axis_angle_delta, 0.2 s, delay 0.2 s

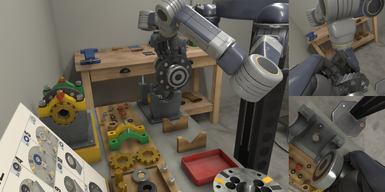R 394 -17 234, 80 6 -60, -60 -2 -80, 54, tips 20 14 127, 23 81 128, 2 85 127, -17 88 125, -32 98 106. L 381 53 302, -25 -12 -96, 2 99 -13, 10, tips 16 -31 124, 23 -57 122, 4 -56 121, -13 -56 118, -28 -52 107. Base. Camera 720 835 505, -25 -89 -39, -96 29 -5

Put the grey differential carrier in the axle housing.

right position: -0.1 -7.6 1.7; rotation: 0.73 0.26 -0.63 3.0; gripper: 3.9; thumb: -0.3 2.4 -0.3; index: -0.3 -1.5 -0.1; middle: 0.1 -1.4 -0.3; ring: 0.2 -1.8 -0.1; little: 0.2 -1.0 0.4
left position: -0.2 -8.0 0.8; rotation: -0.75 0.36 0.56 0.9; gripper: 0.0; thumb: 0.4 -3.4 -1.5; index: -0.1 0.7 -0.3; middle: 0.0 0.7 -0.4; ring: 0.1 0.6 -0.3; little: 0.3 0.4 -0.2
base: 0.0 0.0 0.0
